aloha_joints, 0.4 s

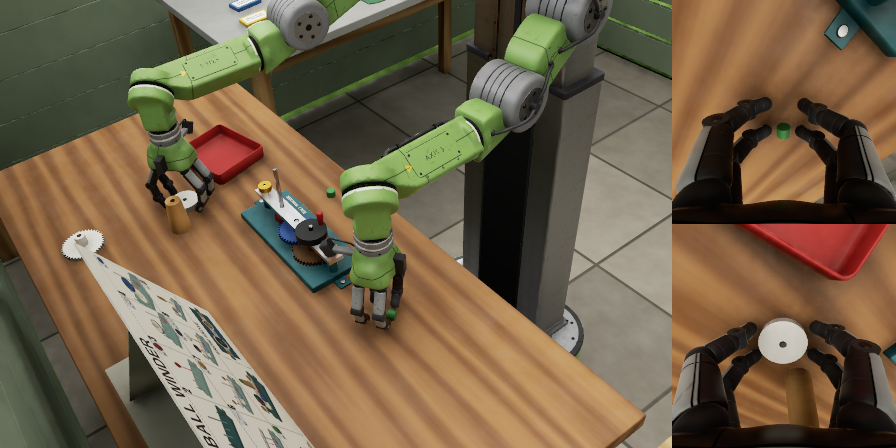R joints 6 18 37 34 146 107 10, 593 -252 865, 0 0 -100, -64 77 0, 57, tips 19 -37 146, 18 36 147, -18 37 147, -18 -36 147. L joints 6 -20 62 52 39 -116 66, 468 241 867, 0 0 -100, -84 -55 0, 28, tips 18 22 147, 18 -21 147, -18 -22 146, -18 22 146. Torso joints 804. Base. Camera 907 908 1780, -37 -65 -67, -82 57 -10
[0.111, -0.354, 1.090, 0.912, 0.673, -2.022, 1.143, 0.22, 0.018, 0.022, 0.147, 0.018, -0.021, 0.147, -0.018, -0.022, 0.146, -0.018, 0.022, 0.146, 0.107, 0.316, 0.637, 0.587, 2.549, 1.868, 0.176, 0.45, 0.019, -0.037, 0.146, 0.018, 0.036, 0.147, -0.018, 0.037, 0.147, -0.018, -0.036, 0.147, 0.804, 0.000, 0.000, 0.000]

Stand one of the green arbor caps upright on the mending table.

[0.111, -0.349, 1.081, 0.910, 0.666, -2.009, 1.136, 0.11, 0.018, 0.013, 0.147, 0.018, -0.015, 0.147, -0.018, -0.014, 0.146, -0.018, 0.014, 0.146, 0.107, 0.317, 0.635, 0.587, 2.550, 1.864, 0.179, 0.46, 0.019, -0.037, 0.146, 0.018, 0.037, 0.147, -0.018, 0.036, 0.147, -0.018, -0.036, 0.147, 0.804, 0.000, 0.000, 0.000]
